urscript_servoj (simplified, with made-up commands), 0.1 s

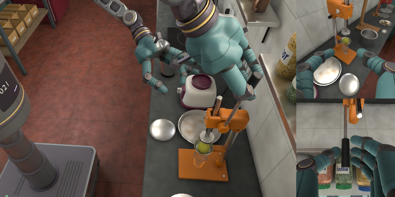R joints -17 48 -17 78 -25 18 -68, 1021 -140 577, 64 1 -77, -2 100 0, 30, tips 0 -29 232, 37 26 235, 0 28 234, -37 28 234. L joints 64 91 66 95 -59 19 35, 837 93 337, 55 -74 -40, -80 -60 2, 66, tips 0 49 232, 37 -161 210, 0 -46 234, -37 -160 211. Torso joints 429. Camera 794 -601 1024, -6 66 -75, 100 7 -1
right: servoj([-0.2887, 0.8450, -0.3042, 1.3583, -0.4348, 0.3189, -1.1880])
right: rq_move(218)
right: set_thumb([0.000, -0.029, 0.232])
right: set_index([0.037, 0.026, 0.235])
right: set_middle([0.000, 0.028, 0.234])
right: set_ring([-0.037, 0.028, 0.234])
left: servoj([1.1173, 1.5896, 1.1599, 1.6590, -1.0381, 0.3336, 0.6072])
left: rq_move(172)
left: set_thumb([0.000, 0.049, 0.232])
left: set_index([0.037, -0.161, 0.210])
left: set_middle([0.000, -0.046, 0.234])
left: set_ring([-0.037, -0.160, 0.211])
set_torso([0.429])

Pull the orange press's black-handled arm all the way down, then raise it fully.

right: servoj([-0.2898, 0.8471, -0.3063, 1.3596, -0.4349, 0.3156, -1.1858])
right: rq_move(227)
right: set_thumb([0.000, -0.026, 0.232])
right: set_index([0.037, 0.021, 0.235])
right: set_middle([0.000, 0.024, 0.234])
right: set_ring([-0.037, 0.024, 0.234])
left: servoj([1.2117, 1.7328, 1.3520, 1.5729, -0.9075, 0.6137, 0.3187])
left: set_index([0.037, -0.165, 0.205])
left: set_ring([-0.037, -0.166, 0.205])
set_torso([0.431])
